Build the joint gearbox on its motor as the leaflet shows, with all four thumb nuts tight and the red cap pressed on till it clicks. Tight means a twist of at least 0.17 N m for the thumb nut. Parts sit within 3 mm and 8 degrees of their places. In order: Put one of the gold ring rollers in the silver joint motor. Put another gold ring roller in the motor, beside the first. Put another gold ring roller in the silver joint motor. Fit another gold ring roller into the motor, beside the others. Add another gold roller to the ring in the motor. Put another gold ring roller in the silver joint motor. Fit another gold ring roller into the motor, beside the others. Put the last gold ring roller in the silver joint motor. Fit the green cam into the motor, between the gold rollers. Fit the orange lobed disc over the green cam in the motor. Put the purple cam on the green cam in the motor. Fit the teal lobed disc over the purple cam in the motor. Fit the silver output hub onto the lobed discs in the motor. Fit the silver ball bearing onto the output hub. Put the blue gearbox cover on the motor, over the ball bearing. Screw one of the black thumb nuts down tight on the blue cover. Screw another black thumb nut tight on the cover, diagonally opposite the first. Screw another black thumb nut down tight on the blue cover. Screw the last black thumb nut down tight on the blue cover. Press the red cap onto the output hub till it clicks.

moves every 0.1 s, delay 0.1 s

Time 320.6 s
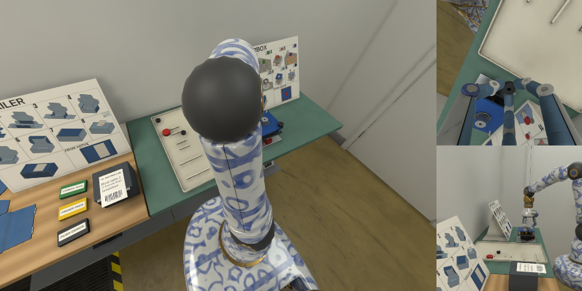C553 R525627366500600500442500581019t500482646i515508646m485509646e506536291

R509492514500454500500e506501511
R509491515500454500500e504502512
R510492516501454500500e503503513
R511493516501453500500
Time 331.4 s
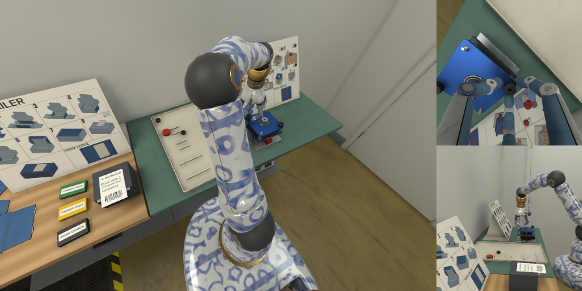C553 R538630386500600500421500561029t500477646i519511647m480511647e504546316

R500500500500447500500
R500500500500446500500
R500500500500447500500e510496496
R500500500500447500500
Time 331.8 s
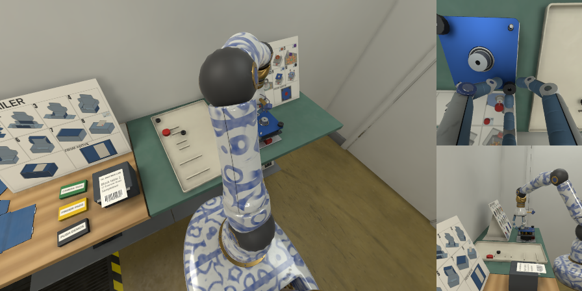C553 R538630386500600500400500494029t500477646i519511647m480511647e509544314

R500500499500447500500
R501499500500448500500
R500499500500460500500
R500500500501473500500
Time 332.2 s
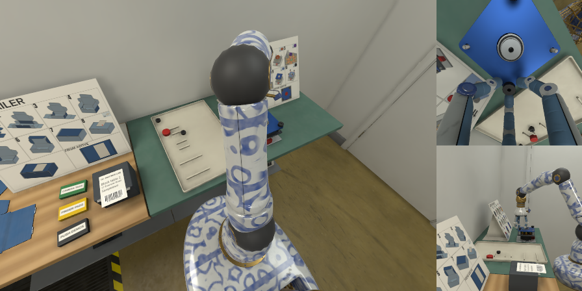C553 R538630386501600500437500422029t500477646i519511647m480511647e515542313

R500500500501486500500
hold
hold
hold
hold
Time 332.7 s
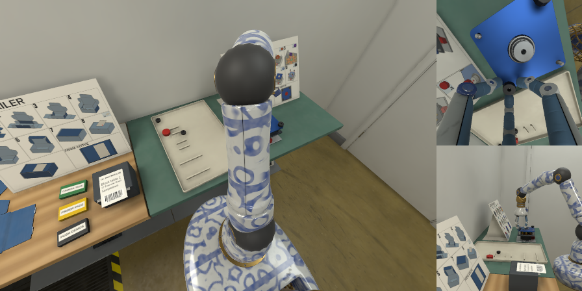C553 R538630386501600501447501415029t500477646i519511647m480511647e516542312

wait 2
R500500500500503500500t500505500i495497500m505497500
R500500499500507500500e495502502
R499500499500513500500t500505500i495497500m506497500
R499500500500522500500i495497499m501500499
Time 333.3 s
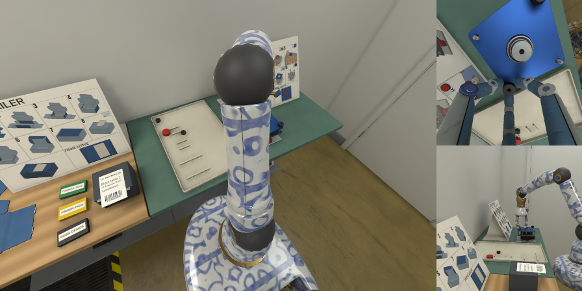C553 R538630386500600501441501419021t500481647i516509647m483509647e514542312

R500500500499537500500t500502499i497499498m503498498
R500500500499550500500t500505497i493497496m507495496
R500500500500556500500t500508496i490495494m511492494
R500500500500557500500t500509496i488494494m512492494e486504503
